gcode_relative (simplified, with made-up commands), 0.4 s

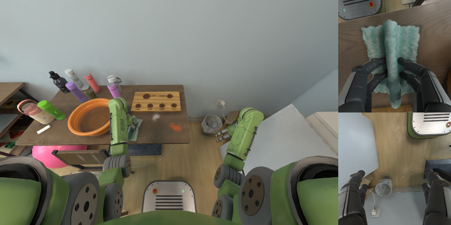R 412 -392 786, 0 0 -100, 1 100 0, 126, tips 18 -74 147, 18 74 147, -18 74 147, -18 -74 147. L 503 276 765, 0 0 -100, 18 98 0, 20, tips 18 13 146, 18 -22 146, -18 -20 146, -18 19 146. Base. Head 0 53. Camera 106 -1 1483, 60 0 -80, 0 -100 0

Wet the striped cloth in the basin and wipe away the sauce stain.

T2 G91 G1 X0.0 Y0.0 Z0.0 A0.0 B0.0 C0.0 S6.1
T2 M100 (thumb) 0.0 -6.2 -0.5
T2 M100 (index) 0.0 5.3 -0.5
T2 M100 (middle) 0.0 5.4 -0.5
T2 M100 (ring) 0.0 -5.5 -0.4
